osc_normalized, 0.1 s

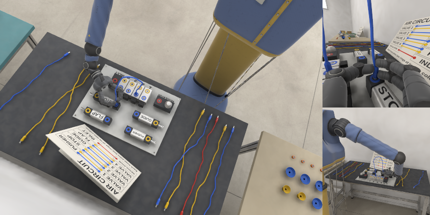R 706 -373 80, 32 93 -15, 95 -33 1, 3, tips 0 -16 158, 15 6 160, -15 13 159. Base. Camera 972 -28 1251, -32 -11 -94, -57 82 10

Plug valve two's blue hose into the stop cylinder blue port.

[0.002, -0.003, -0.015, 0.000, 0.000, 0.000, 1.00, 0.000, 0.000, 0.000, 0.000, 0.000, 0.000, 0.000, 0.000, 0.000, 0.000, 0.000, 0.000]
